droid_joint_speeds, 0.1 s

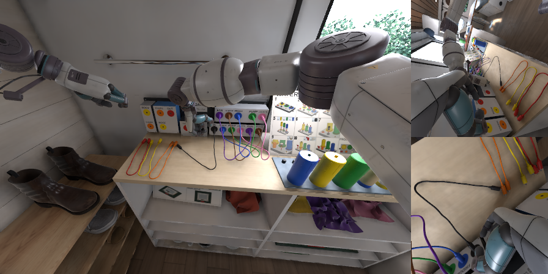R joints 140 9 -114 75 84 -79 -36, 875 -16 76, 36 -78 -51, 8 57 -82, 14, tips 24 34 133, 26 83 135, 8 54 93. L joints 149 74 -101 106 -58 52 97, 756 335 252, 64 -5 -77, 9 100 0, 14, tips 25 -34 134, 26 -82 135, 9 -55 93. Torso joints 290. Base. Head 0 35. Camera 263 0 456, 81 0 -58, 0 -100 0

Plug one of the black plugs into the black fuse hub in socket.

[-0.08, 0.14, 0.05, 0.03, 0.08, 0.02, -0.12, 0.89, 0.000, 0.012, 0.001, -0.003, -0.013, 0.002, 0.000, 0.000, 0.000, 0.00, -0.01, 0.00, 0.00, -0.01, 0.00, 0.01, 0.89, 0.000, 0.000, 0.000, 0.000, 0.000, 0.000, 0.000, 0.000, 0.000, 0.000, 0.000, 0.000, 0.00, 0.00, 0.00]
